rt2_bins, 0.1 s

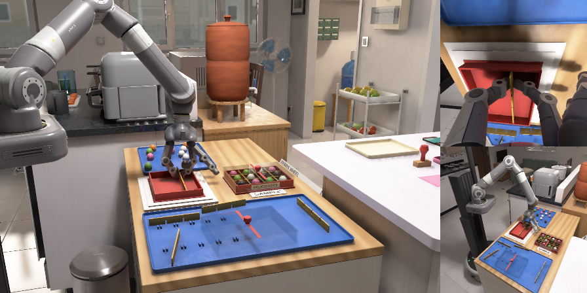R 534 26 38, -14 -13 -98, 94 -32 -9, 0, tips 0 -14 177, 30 124 158, 0 7 175, -30 124 158. Base. Camera -8 -1214 535, 47 83 -29, 87 -50 -1

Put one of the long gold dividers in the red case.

0 128 128 128 128 128 128 255 128 123 129 128 128 128 128 134 129 128 128 128 128 128 128
